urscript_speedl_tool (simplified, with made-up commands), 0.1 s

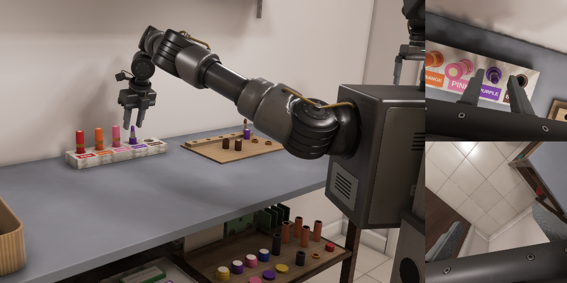R 688 197 1475, 0 100 0, -98 0 -17, 110. L -241 364 1366, -20 96 22, 73 0 68, 38. Base. Camera 460, 1 29 96, 100 -5 0

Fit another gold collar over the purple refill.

right: speedl(in_tool([0.000, 0.000, 0.000, 0.00, 0.00, 0.00]), a=5)
right: rq_move(0)
left: speedl(in_tool([0.019, 0.092, -0.187, 0.00, 0.00, 0.00]), a=5)
left: rq_move(168)
set_base([0.000, 0.000, 0.00])
